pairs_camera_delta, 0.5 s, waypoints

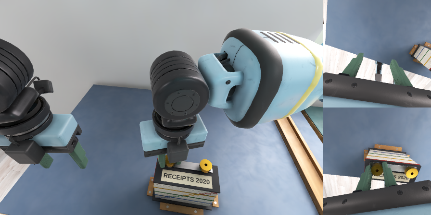R 19 118 355, 0 71 70, 98 -14 15, 26. L -202 113 327, 1 72 69, 100 1 -2, 66. Base. Head 0 44. Camera 1230, 0 -72 -69

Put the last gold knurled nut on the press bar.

R: position x=+0 y=+1 z=+1 rotation rx=-0.7 ry=+48.2 rz=+47.7 grip=-7 | L: position x=+0 y=+0 z=+0 | base forward=+0 left=+0 turn_left=+0.0
